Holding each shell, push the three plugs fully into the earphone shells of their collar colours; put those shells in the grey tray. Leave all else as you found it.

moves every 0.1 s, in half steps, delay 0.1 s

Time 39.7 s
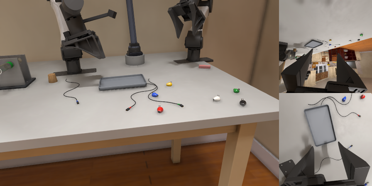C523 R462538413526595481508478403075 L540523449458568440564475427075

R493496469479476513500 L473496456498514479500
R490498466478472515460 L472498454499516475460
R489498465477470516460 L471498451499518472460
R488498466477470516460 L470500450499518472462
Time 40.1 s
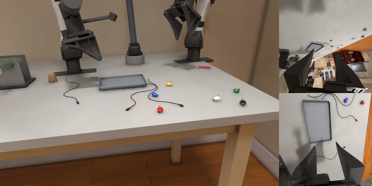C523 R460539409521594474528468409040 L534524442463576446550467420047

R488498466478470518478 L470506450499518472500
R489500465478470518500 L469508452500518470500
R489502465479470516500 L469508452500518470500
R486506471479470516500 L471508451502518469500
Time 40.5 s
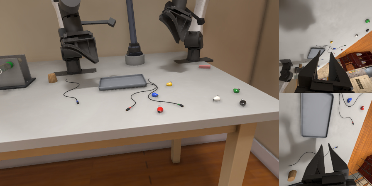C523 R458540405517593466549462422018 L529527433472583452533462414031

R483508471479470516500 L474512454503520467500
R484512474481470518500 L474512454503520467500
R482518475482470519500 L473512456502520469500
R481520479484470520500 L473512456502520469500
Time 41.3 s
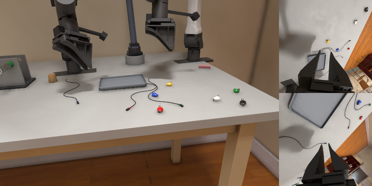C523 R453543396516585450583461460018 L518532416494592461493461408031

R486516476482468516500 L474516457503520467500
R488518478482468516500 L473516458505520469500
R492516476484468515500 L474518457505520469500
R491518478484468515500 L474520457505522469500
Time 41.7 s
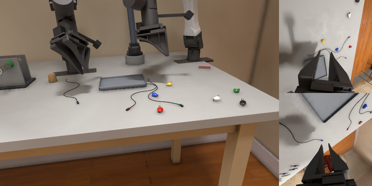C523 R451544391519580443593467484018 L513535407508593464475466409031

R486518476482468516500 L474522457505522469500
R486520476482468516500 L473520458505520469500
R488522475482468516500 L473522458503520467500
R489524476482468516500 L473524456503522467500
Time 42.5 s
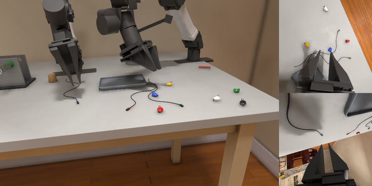C523 R447551381529569433595489530018 L503543390533587463442487419031

R494536480486476512500 L486536465505516474500
R495536482490480510500 L490538469504512479500
R498532487495486506500 L495538479502510486500
R500528492497492503500 L501536487501506490500
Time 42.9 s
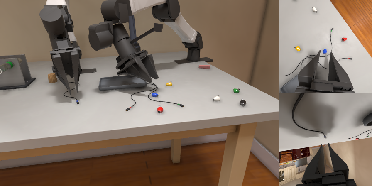C523 R446556377533566432591499542018 L502549384540583461435496424031

R501520499 L504528493
hold
R500510503
hold
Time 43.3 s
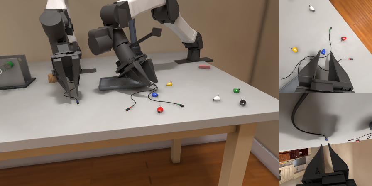C523 R446557376533565432590499543018 L501550383540583460435495425031

hold
R503512503501500501500 L504524498501500496500
R510520501502502504500 L504534498500498497500
R511524500502504504500 L507544498
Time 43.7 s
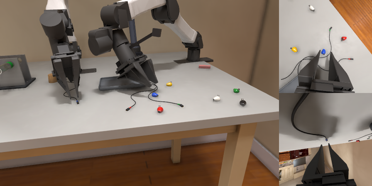C523 R447559376532566432591500542018 L501552383540583460435495424031

R513522501503504503500 L510552501498498496500
L510550501
R503510503 L510540501
L506524500
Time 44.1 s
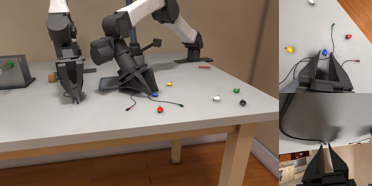C523 R448561376530567432591501541018 L502559384541582460435495424031

R500506500
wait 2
R500506500
L506512500500498500500
L504510501503496503500
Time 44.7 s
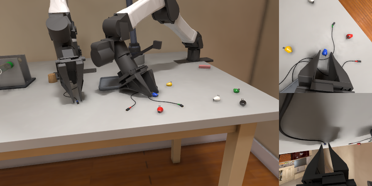C523 R448561376531567432591500542018 L502559384540582460435495424031

L503510503504496504500
hold
hold
R500506500500502500482 L501510501503498503469
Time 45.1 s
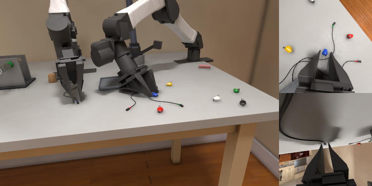C523 R448561376531567432591500542018 L502559384540583460435495424031

hold
L501510501
R499506501501502501500
hold
hold
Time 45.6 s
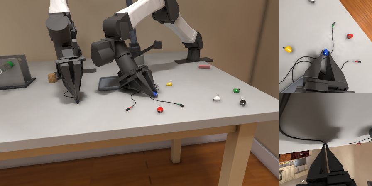C523 R448561376530567432591501541005 L502559384540583460435495424016

L501510501503498503514
hold
L501510501
hold
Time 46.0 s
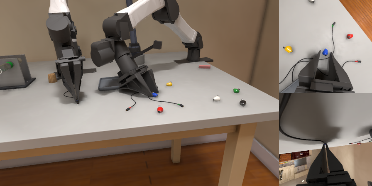C523 R448561376530567432591501541005 L502559384540583460435495424030

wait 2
L501502499502502507500
L503496497502508510500
L503496500502510510500
L503498500500506508500
hold
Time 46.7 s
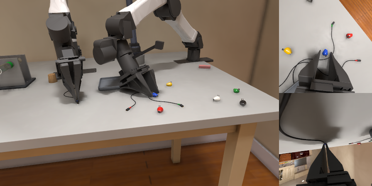C523 R448561376530567432591501541005 L502559383536583458432492427030

L501498501503502506500
hold
hold
L501498501503500503470
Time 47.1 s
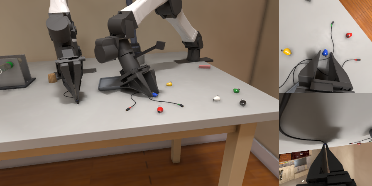C523 R448561376530567432591501541005 L502559383534584457431491428030

hold
hold
hold
hold
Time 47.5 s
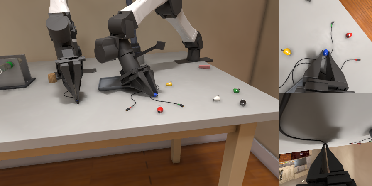C523 R448561376530567432591501541005 L502559383534584457431491428016

hold
L502482504502494507500
L503468506500488511500
L504460507498480517500
L504458507495476523500
L507460510495470526500
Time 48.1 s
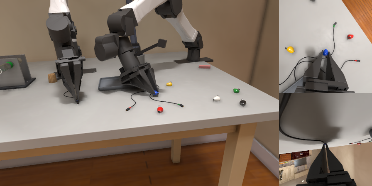C523 R448561376530567432591501541005 L503557385534586461439489422016

L512460511494466527500
L513464512494464527500
L513468512494462527500
L516474515497462524500
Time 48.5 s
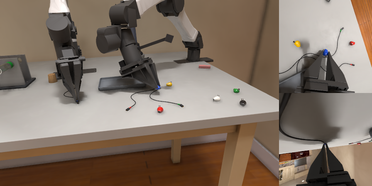C523 R448561376530567432591501541005 L506554388529590466459479411016

L519480518498464523500
L519478518498464523500
L519478518497462524500
L517480514497462524500
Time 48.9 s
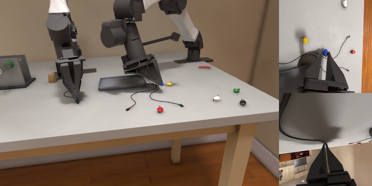C523 R448561376530567432591501541005 L508552391524593471485474405016

L515484511497462524500
L515484511497462524500
L517484514497462524500
L517484514497462524500
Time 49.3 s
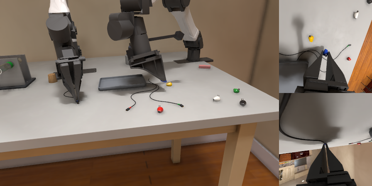C523 R448561376530567432591501541005 L511551393517595474513472405016

L516484512497462524500
L515486514498462523500
L516486515496462521500
L519486515496462521500
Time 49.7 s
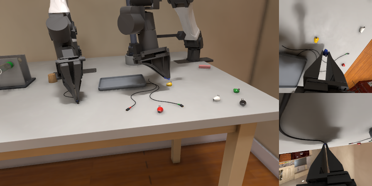C523 R448561376530567432591501541005 L515550396511597477540475412016

L519484515498462523500
L517484514498462523500
L517486514498462523500
L517486514498462523500
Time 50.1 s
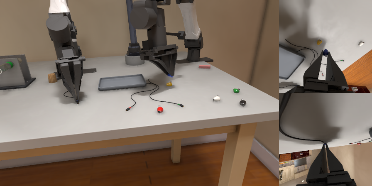C523 R448561376530567432591501541005 L518549399504598479563481425016

L517486514498462523500
L516488512499462521500
L517488514501462523500
L516490512501462523500
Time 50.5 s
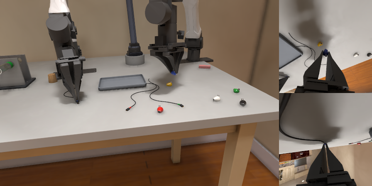C523 R448561376530567432591501541005 L522549402497598480582491443016

L516490515499462521500
L515490514499462521500
L516488515501462523500
L517488514501460523500
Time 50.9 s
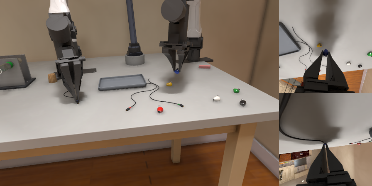C523 R448561376530567432591501541005 L525548405490597479594503465016

L517488514501462523500
L516488515501462523500
R500502503 L516490515502462521500
R503486506499500501500 L516490515502462521500
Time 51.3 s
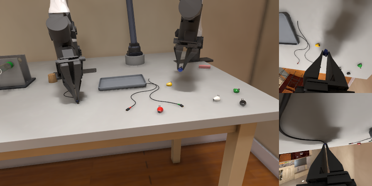C523 R448561376530567432591501541005 L529548408482596478598516490016

R508468512496498502500 L516490515502462521500
R524458530494494503500 L518490516501464523500
R543460548493488504500 L518492516502464524500
R563466564490480505500 L516492518504464523500
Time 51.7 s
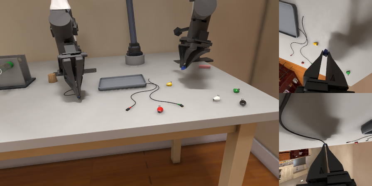C523 R452556379532565432589503545005 L533547411476594475595528515016

R573472571489478506500 L515494516504462523500
R582478571486476506500 L515494516504462523500
R587480565485478505500 L518494516504464523500
R593482562485476505500 L518492516504464523500
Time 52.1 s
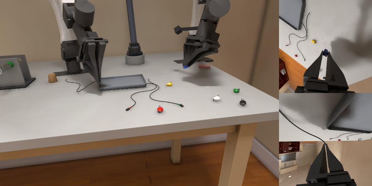C523 R468549392542560432581510558005 L536547414470591472583539539016

R598480559485476502500 L518492516505464524500
R600482555485476502500 L516494515505464524500
R604480553482476502500 L515496516505464524500
R607480553482476502500 L513496518505464524500
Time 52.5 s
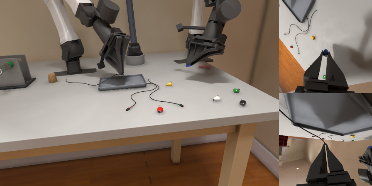C523 R486547404551555434569519570005 L540547418464588469565548559016

R607482553482476502500 L515494519505466524500
R609486553483476503500 L516496518505466524500
R612488553483474503500 L516496518505466524500
R615490553485474505500 L513498518505466527500
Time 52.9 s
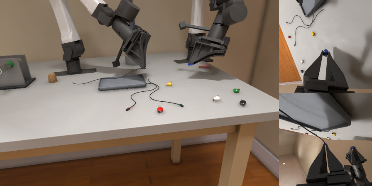C523 R506545415560550438556529578005 L543547422459584464542552574016

R612492550486476503500 L512496517505466527500
R609496544486480503500 L512496517505468524500
R602498537487482502500 L510496515505472521500
R586502528490484502500 L506496514504476520500
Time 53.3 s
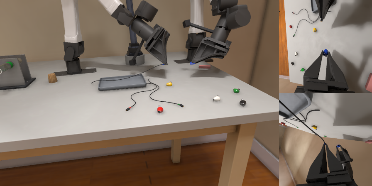C523 R526545425568548444542537583005 L546547425455579459517553583016

R570504519494488500500 L503496511503482517500
R551506510497492500500 L497498509500488511500
R535504503500494500500 L496498504499492507500
R523502502 L494498503
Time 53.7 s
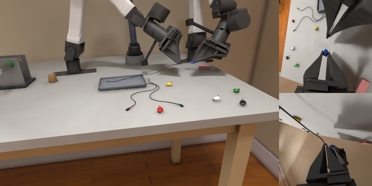C523 R536546427570547447537540584005 L546547428452576456503551586016

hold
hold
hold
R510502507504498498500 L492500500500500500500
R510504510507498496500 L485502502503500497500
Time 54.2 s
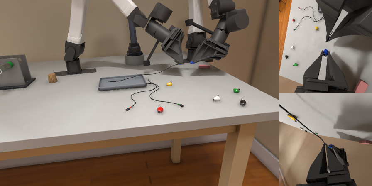C523 R538546428571547448536540585005 L545547428452576456502551586016

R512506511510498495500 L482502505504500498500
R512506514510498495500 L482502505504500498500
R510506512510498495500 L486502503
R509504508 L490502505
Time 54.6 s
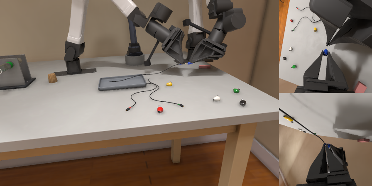C523 R539546429573547450537534587005 L542547428452578458503549587016

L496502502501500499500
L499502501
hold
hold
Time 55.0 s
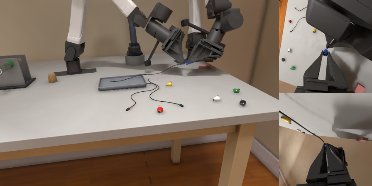C523 R539546430573548451537533587005 L541547428452578459503548588016

L501502501500502506500
R506502505504498498500 L503502503502506513500
R507502507 L503504506501508517500
L504502504501506517500
R507500504 L503500503500504514500
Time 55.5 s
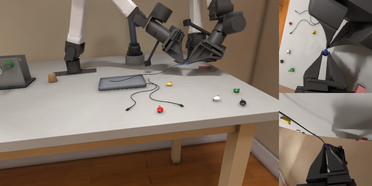C523 R539547430573548452536532587005 L542548429445574461502548587016

R509502505 L503500500502502510500
hold
hold
hold
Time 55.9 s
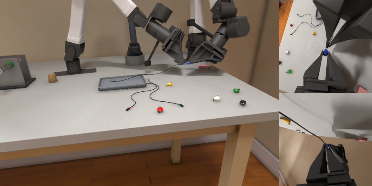C523 R539547430573548452536532587005 L542548430441571462501548588016

R507502507 L499498499500502503500
R509502508503496500500 L496500502
hold
R507502507
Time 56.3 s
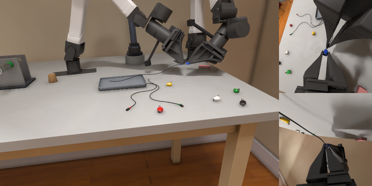C523 R539547431574548453535532588005 L542548430441571462501547588016

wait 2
R517486502500498492500 L493498507503504506500
R530470498501500484500 L486496517506504508500
R542448499499498475500 L480494528509506511500
R557428501499498466500 L473494535513508515500
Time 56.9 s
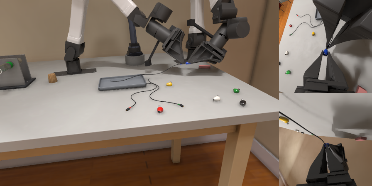C523 R540546430574547453536531588005 L541548430439571463501547588016

R564414499499498460500 L470494541513510518500
R569404496498498455500 L468494544515512519500
R571402500 L468494544
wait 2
R590364494499494442500 L458492559522514523500
R607330491499492431500 L450488571525518529500
R603324492495488427500 L449490573527518530500
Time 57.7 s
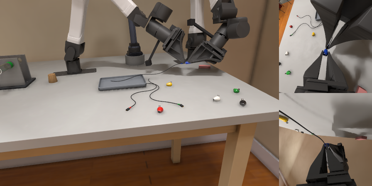C523 R541545430575547453536530588005 L540547431438570464501547588016

R595326495489488421500
R595330498490494420500
R598336504494502421500 L450492574
R601340504497506427500
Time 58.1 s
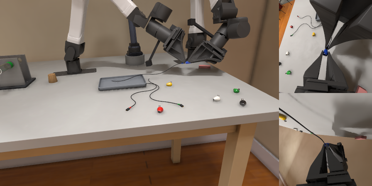C523 R541545430576545453535532588005 L541547431438569463501548588016

R605336499499506431500 L447492574
R609308498497492424500 L443490581532520533500
R612280495494482410500 L438488587535520536500
R616282499495484405500 L438488590
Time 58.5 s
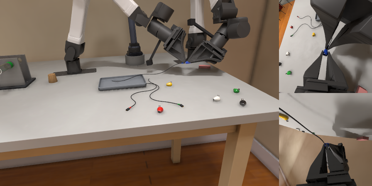C523 R541545429574546450537533587005 L541547431438569463502548588016

R612292503498492405500 L439488586
R598326504501496419500 L451492567526516527500
R581360501501496435500 L465496547519512518500
R571384500499494445500 L466496542518512516500
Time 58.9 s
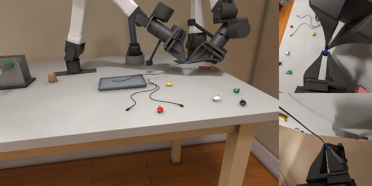C523 R541545429574546451537533587005 L541547430439570463501548588016

R564400502498494452500 L466496542
R562404501500496453500
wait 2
R542440501500498470500 L481496523509506511500
R523474499500500486500 L495496506502502504500
R501504499500500500500 L505496494497500500500
R483528498500502511500 L511496485494498497500
R480532498500502514500 L509496484493496496500
R479532496
hold
R479532496
R481530496 L507496487494498497500
R493518502502500507500 L505496491496498499500
R503504503500500500500 L503498497499500499514
R504502501 L501498499500500500500
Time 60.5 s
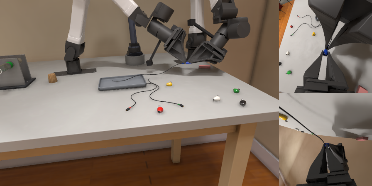C523 R541546430574547452536533587005 L542548430440570462501548588020

hold
hold
R501502499 L503496497
R486496495503504500500 L504486496497500500500
R466490493506508500500 L508474494496502499500
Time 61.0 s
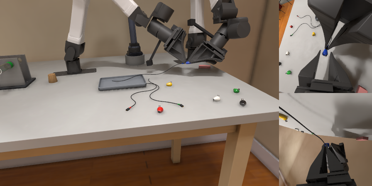C523 R541546430573547451537533587005 L542548430440570462501548588030

R439486487511514500500 L517462491493504496500
R417482477515520498500 L521454487491506492488
R403486472520524496500 L513454480490512488500
R396492474523526496500 L503460476487516485500
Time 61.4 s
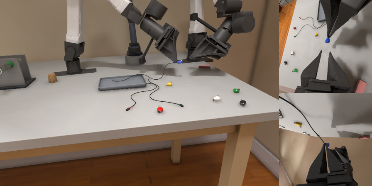C523 R527544426569551448546524585005 L545541428441572463507551586018

R392504475524526498500 L499468472485518484500
R389510476524526498500 L493478472485518484500
R387518474524528498500 L488484469485520484500
R392522475524528498500 L486488468484520482500
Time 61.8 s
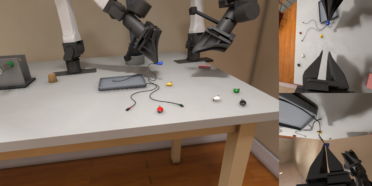C523 R507544420560557444562511578005 L544536422444573462523558578018

R400532478523526499500 L486490468484518482500
R412540480521522501500 L485492472484516485500
R434546485517516499500 L485496475487514488500
R459544492513510498500 L487498479490512490500
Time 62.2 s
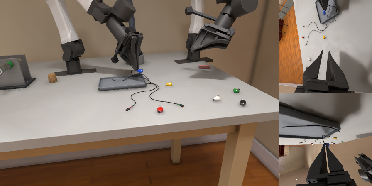C523 R491551415552564443573501568005 L541534418446575461536562570018

R479534499 L491498483491508492500
R493522502503504497500 L495496487
hold
R497510500 L501498490
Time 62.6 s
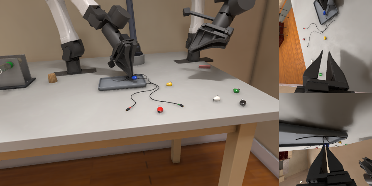C523 R489555415551565444574499567005 L539534417447575461539563567018

hold
hold
R497518503
R497526503501500499500
